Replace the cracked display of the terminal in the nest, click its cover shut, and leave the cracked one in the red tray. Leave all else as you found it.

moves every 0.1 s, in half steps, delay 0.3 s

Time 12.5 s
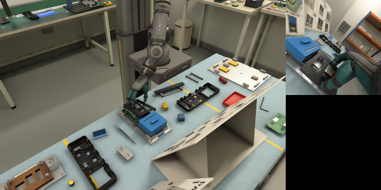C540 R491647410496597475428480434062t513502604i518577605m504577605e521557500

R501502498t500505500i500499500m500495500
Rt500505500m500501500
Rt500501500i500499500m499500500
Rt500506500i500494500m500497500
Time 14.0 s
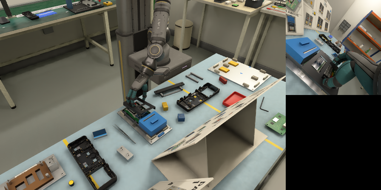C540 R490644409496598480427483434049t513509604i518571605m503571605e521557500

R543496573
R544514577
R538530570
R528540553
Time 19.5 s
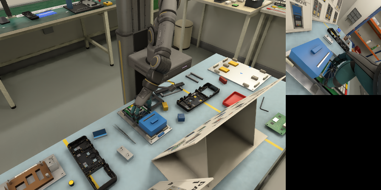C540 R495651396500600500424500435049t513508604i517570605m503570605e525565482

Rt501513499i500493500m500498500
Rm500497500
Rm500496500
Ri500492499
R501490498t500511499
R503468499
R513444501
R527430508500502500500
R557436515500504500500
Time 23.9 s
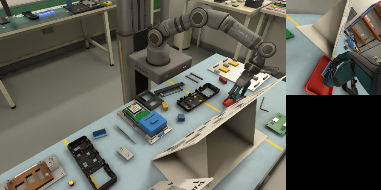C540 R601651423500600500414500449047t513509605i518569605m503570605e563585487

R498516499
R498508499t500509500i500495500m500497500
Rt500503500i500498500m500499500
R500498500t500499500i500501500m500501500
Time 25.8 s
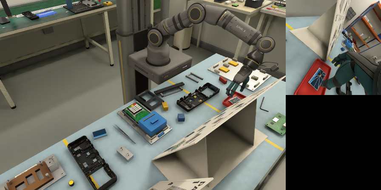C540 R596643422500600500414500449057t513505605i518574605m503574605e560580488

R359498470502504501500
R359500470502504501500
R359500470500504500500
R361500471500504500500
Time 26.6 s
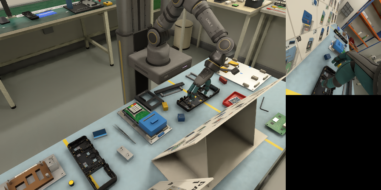C540 R551640412501600500412501453057t513505605i518574605m503574605e541564492

R359500470500504500500
R362498469500504500500
R362498469500504500500e463502481
R363500468500504500500
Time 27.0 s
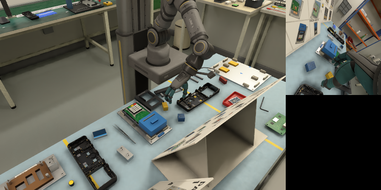C540 R527640408500600500411500455057t513505605i518574605m503574605e534562492

R362500465499504502500
R365500459499504502500
R365500453499504502500
R369498446498504499500
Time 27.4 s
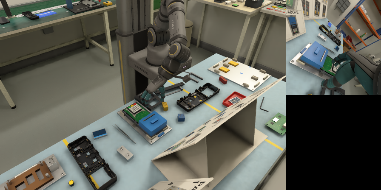C540 R504640402501600501409501458057t513505605i518574605m503574605e528562489

R373498437498504499500
R375500431498504499500
R377500428499504502500
R388508433499504502500
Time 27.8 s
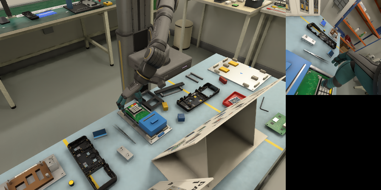C540 R481640395500600501408501460057t513505605i518574605m503574605e522566481

R403518442
R428534456
R454550470497502501500
R477550483
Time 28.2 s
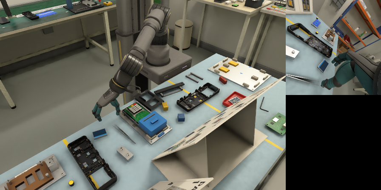C540 R461640383500600501407500462057t513505605i518574605m503574605e513577469

R493540492
R499522497
hold
hold
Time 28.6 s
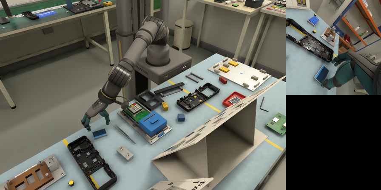C540 R453648378500600501407500463057t513505605i518574605m503574605e506587462

hold
hold
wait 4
R502498501
hold
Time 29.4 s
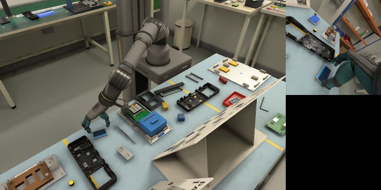C540 R453650378500600500407500463057t513505605i518574605m503574605e506589461

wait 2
R501516498
R501532498501498498500
R501542498
R500540500
R502528501
R502518501t500502500i500497500m500497500
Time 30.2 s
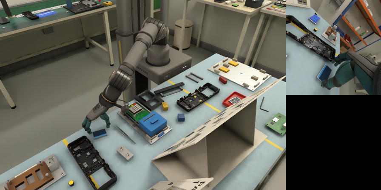C540 R453652378500600500407500463057t513505605i518574605m503574605e506589461

R502510501t500504500i500495500m500495500
Ri500495500m500495500
Rt499504500i500495500m500495500
R502504501500500500500t499499500i499500500m500495500
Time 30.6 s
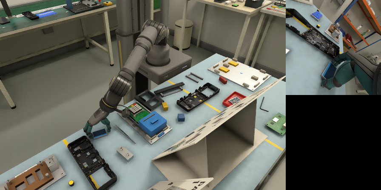C540 R453657378500600500407501462056t513505605i518573605m503573605e506591460

Rm500495500
Rt500501500i500499500m500499500
Rt500507500i500496500
Rt501511500i500493500m500498500
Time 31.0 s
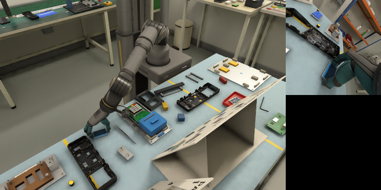C540 R453658378500600500407500462051t513506605i518570605m503570605e506591460

R502490501t501512499i500492499m500497499
R502470501m500496499
R510438502500498500500i500492499m500495499
R523408508500496500500m500496500
R544400518500490500500
R570412530500486500500
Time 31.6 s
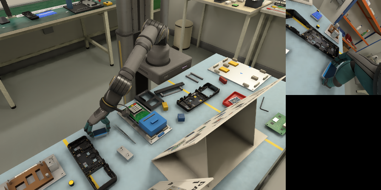C540 R453655378500600500407500462048t513508605i518568605m503569605e507590460

R593438541500480500500e543414564
R612466548500476500500e546420572
R623486553502474501500e545428574
R627496554503474499500
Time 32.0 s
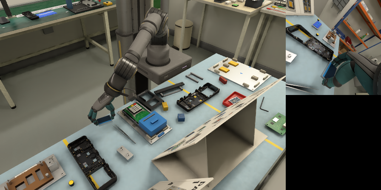C540 R461640381500600500410500457048t513508605i518568605m503569605e510580466

R620504551503474499500
R604512546501478498500
R581526535500482500500
R552538522
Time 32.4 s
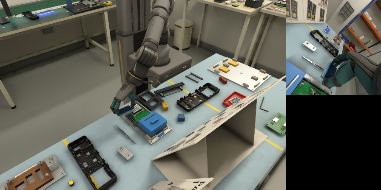C540 R481637390500600500417500444048t513508605i518568605m503569605e518568478

R528542511503494499500
R512534503
R504522500
hold
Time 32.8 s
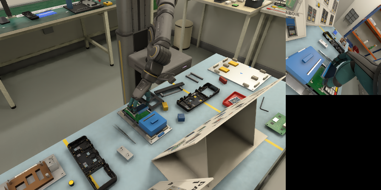C540 R494642396500600499423499436048t513508605i518568605m503569605e522563486

hold
R500500500
hold
hold
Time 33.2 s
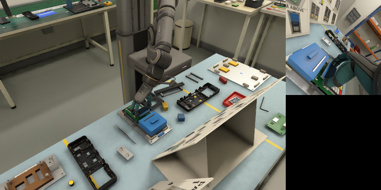C540 R495645396500600500423500436048t513508605i518568605m503569605e523564484

R501516503
R501532503
R501536503
R500526500
R500514500
R500508500t500508500i499495500m500497500
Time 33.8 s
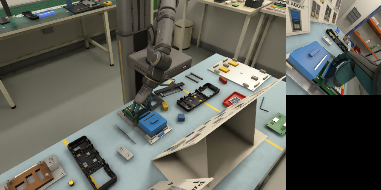C540 R495649396500600500423501436048t513508605i518568605m503569605e523564484

Rt500503500i500498500m500499500
R502500501t500499500i501500500m500501500
Rt500498500i500501500
R500496500t500497500i500501500m500501500
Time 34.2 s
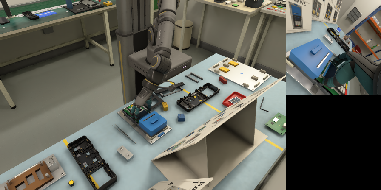C540 R495651396500600500423501436048t513509605i517569605m503569605e524565482

R500492500i500501500m500501500
R500488500
R500484500t500497500
R501482498t499500500i500501500m500501500
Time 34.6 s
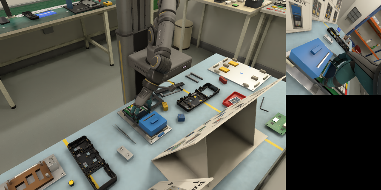C540 R495651396500600500423501436051t513508605i518571605m503571605e524565482

R501486498t500501500
hold
hold
hold
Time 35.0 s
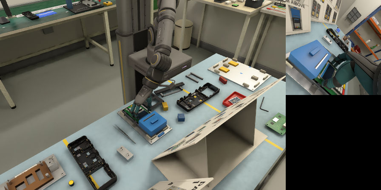C540 R495648396500600500423500436054t513505605i518571605m503572605e524564483

R503484512
R506470529t500497500i500503500m500503500
R512468565i500504500m500504500
R519480597499498502500t500497500
R524492624
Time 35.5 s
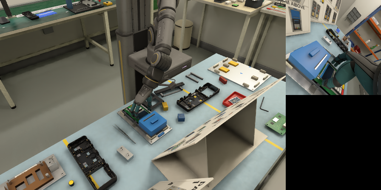C540 R495648397500600500423501436053t513506605i518572605m503572605e524564484

R526498633500498500500
R524506619
R518514594503498499500
R513518557
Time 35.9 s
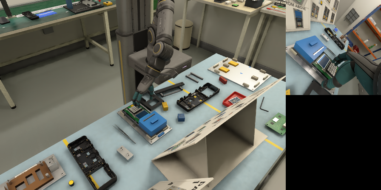C540 R498643410500600499424499435060t513503605i518576605m503576605e522557498

R507516528
R503512508
hold
R500502500500500500500
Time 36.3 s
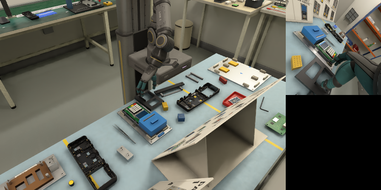C540 R501645428500600500425500434060t513503605i518576605m503576605e516554512

hold
hold
R501500498
hold
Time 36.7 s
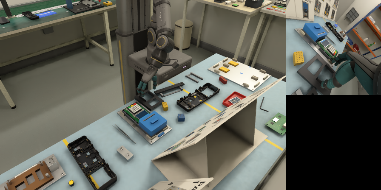C540 R501646429500600500425500434060t513503605i518576605m503576605e516554512

hold
hold
hold
R499500497
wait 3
R499516497
R499530497
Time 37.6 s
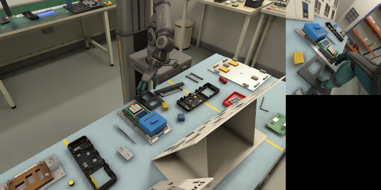C540 R501646429500600500425500434060t513503605i518576605m503576605e516554512

R499540497
R501538498
R501528498
R500518500t500502500i500497500m500497500
R500510500t500504500i500495500m500495500
